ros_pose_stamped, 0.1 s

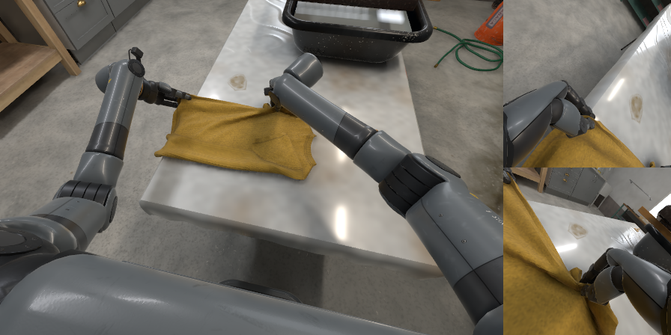R 715 58 745, 1 1 -100, 90 44 1, 0, tips 14 39 123, 24 53 126, 6 55 126, -13 56 122. L 680 361 757, 28 -87 -40, -56 -49 67, 0, tips 16 -37 124, 24 -49 124, 6 -49 125, -13 -47 121. Base. Head 12 57. Camera 118 15 1278, 53 11 -84, 21 -98 0
right_pose: {position: {x: 0.7149, y: 0.0579, z: 0.7455}, orientation: {x: 0.528, y: 0.849, z: 0.008, w: 0.000}}
right_gripper: {position: 0.0000}
right_thumb: {thumb_x: 0.0140, thumb_y: 0.0385, thumb_z: 0.1231}
right_index: {index_x: 0.0240, index_y: 0.0532, index_z: 0.1257}
right_middle: {middle_x: 0.0056, middle_y: 0.0554, middle_z: 0.1256}
right_ring: {ring_x: -0.0133, ring_y: 0.0556, ring_z: 0.1223}
left_pose: {position: {x: 0.6799, y: 0.3608, z: 0.7571}, orientation: {x: 0.818, y: -0.182, z: 0.277, w: 0.470}}
left_gripper: {position: 0.0000}
left_thumb: {thumb_x: 0.0156, thumb_y: -0.0369, thumb_z: 0.1236}
left_index: {index_x: 0.0236, index_y: -0.0487, index_z: 0.1244}
left_middle: {middle_x: 0.0056, middle_y: -0.0487, middle_z: 0.1254}
left_ring: {ring_x: -0.0126, ring_y: -0.0474, ring_z: 0.1214}
base: {forward: 0.0000, left: 0.0000, turn_left: 0.000}
head: {pan: 0.211, tilt: 0.995}

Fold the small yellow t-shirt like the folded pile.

right_pose: {position: {x: 0.7179, y: 0.0596, z: 0.7427}, orientation: {x: 0.528, y: 0.850, z: 0.007, w: -0.001}}
right_gripper: {position: 0.0664}
right_thumb: {thumb_x: 0.0173, thumb_y: 0.0006, thumb_z: 0.1236}
right_index: {index_x: 0.0270, index_y: 0.0877, index_z: 0.1256}
right_middle: {middle_x: 0.0056, middle_y: 0.0910, middle_z: 0.1251}
right_ring: {ring_x: -0.0159, ring_y: 0.0855, ring_z: 0.1224}
left_pose: {position: {x: 0.6806, y: 0.3613, z: 0.7563}, orientation: {x: 0.818, y: -0.181, z: 0.276, w: 0.470}}
left_thumb: {thumb_x: 0.0221, thumb_y: -0.0747, thumb_z: 0.1029}
left_index: {index_x: 0.0218, index_y: -0.0255, index_z: 0.1129}
left_middle: {middle_x: 0.0056, middle_y: -0.0361, middle_z: 0.1182}
left_ring: {ring_x: -0.0130, ring_y: -0.0478, ring_z: 0.1213}
